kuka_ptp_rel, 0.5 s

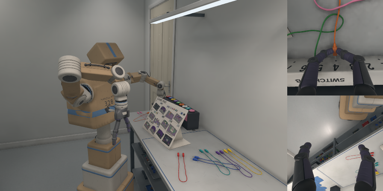R joints 145 42 -130 118 -72 33 68, 338 -318 270, 0 0 -100, 0 100 0, 126, tips 0 -74 146, 0 74 147. L joints 25 90 -48 84 -66 3 34, 227 623 29, 0 -1 -100, -64 77 0, 4, tips 0 10 144, 0 -10 145. Torso joints 513. Base. Camera 777 -1081 699, -38 89 -25, 92 39 0

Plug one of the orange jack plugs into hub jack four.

L: PTP_REL {A1 1.77, A2 -2.21, A3 1.62, A4 -4.22, A5 -3.29, A6 -0.78, A7 -3.12}
L: GRIP(0.0)
